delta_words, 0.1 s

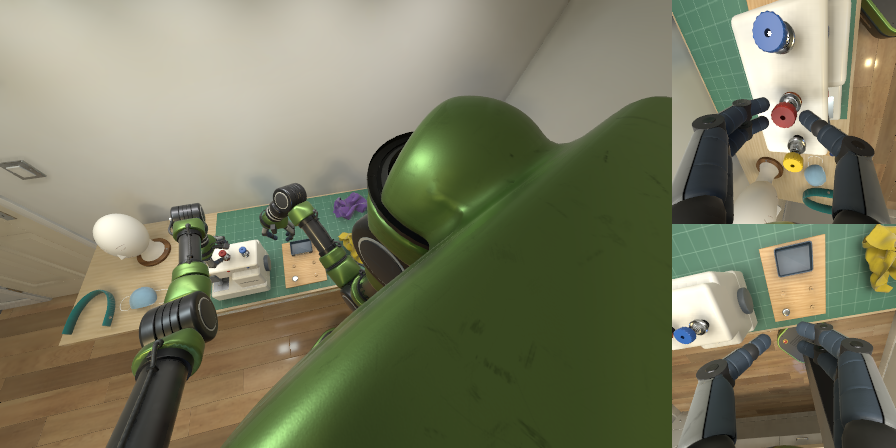R -203 737 400, 0 100 0, 99 0 12, 28, tips 0 -23 146, 12 22 147, -12 22 147. L -438 789 356, 1 97 25, -5 25 -97, 33, tips 0 26 146, 12 -24 146, -12 -24 146. Base. Camera 1832, 0 85 53, 100 0 0

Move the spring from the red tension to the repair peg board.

R right 0 open 1t500500500i500501500m500501500 L away 1 cw 35 open 1t500500500i500501500m500500500 B500500500
